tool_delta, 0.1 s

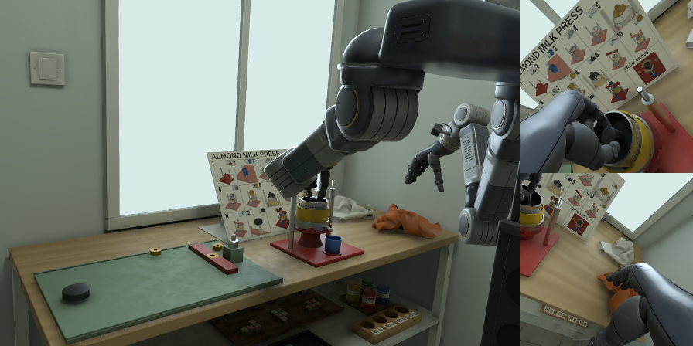R 504 230 1232, 0 100 0, -49 0 87, 96, tips 15 -12 123, 21 106 124, 4 106 125, -13 107 122, -28 104 102. L 182 294 1244, -1 100 0, 61 0 -79, 11, tips 16 -29 124, 16 -64 125, 6 -45 62, -10 -43 56, -22 -42 51. Base. Camera 452, 1 18 98, 100 -6 0

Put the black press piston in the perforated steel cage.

R500500500500500500500 L499500504500500500489t502483495i502515495m500500500r500500500l500500500 B500500500
